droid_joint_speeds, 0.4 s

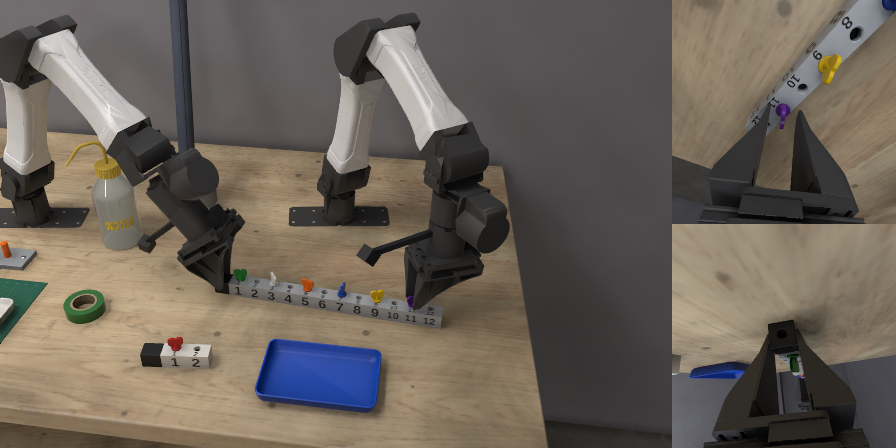R joints 58 21 109 14 80 -14, 279 92 20, 15 59 -79, -97 25 0, 25. L joints -28 13 108 59 90 76, 354 409 41, 0 0 -100, -97 -24 0, 28. Camera 1117 256 710, -82 3 -57, 3 100 1

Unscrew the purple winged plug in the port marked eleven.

[0.00, 0.00, 0.00, 0.00, 0.00, 0.00, 0.81, 0.16, 0.27, -0.37, 0.08, 0.00, -1.96, 0.57]
